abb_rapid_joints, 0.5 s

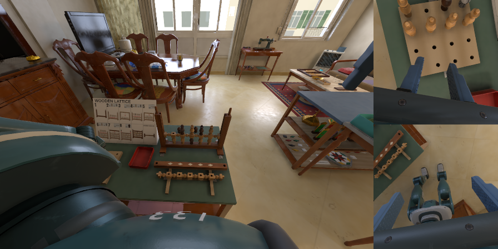R joints 152 27 -121 89 -38 97 -131, 393 -138 590, 0 0 -100, 0 -100 0, 110. L joints 54 112 -100 117 -130 55 -58, 171 605 154, -4 43 -90, 100 8 -1, 38. Torso joints 485. Base. Head 31 41. Camera 102 43 662, 65 39 -65, 52 -86 0
T_ROB_R: MoveAbsJ [152.2,27.1,-121.0,89.0,-37.7,96.8,-130.5], vmax, fine, tool0;
T_ROB_R: g_MoveTo 110.0;
T_ROB_L: MoveAbsJ [53.9,112.1,-100.1,117.0,-129.6,55.2,-58.2], vmax, fine, tool0;
T_ROB_L: g_MoveTo 38.3;
Set_torso [485.4];
Set_base [0.0,0.0,0.0];
Set_head [31.0,40.5];

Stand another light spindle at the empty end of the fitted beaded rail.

T_ROB_L: MoveAbsJ [51.8,108.0,-111.2,102.3,-126.1,44.0,-47.6], vmax, fine, tool0;
Set_base [-0.2,0.1,0.0];
